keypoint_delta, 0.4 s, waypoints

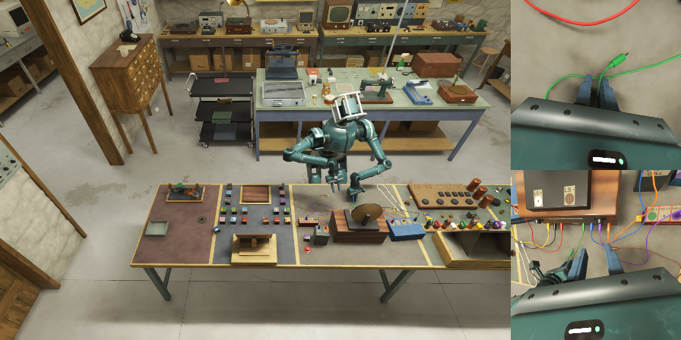R 547 1448 1243, 25 89 -39, -96 16 -24, 31. L 750 1679 1334, 11 95 -29, -94 0 -35, 17. Base. Camera 2500, -1 71 71, 100 2 0

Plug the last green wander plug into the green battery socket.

R500500500 L500500500486500496513500506 B500500500
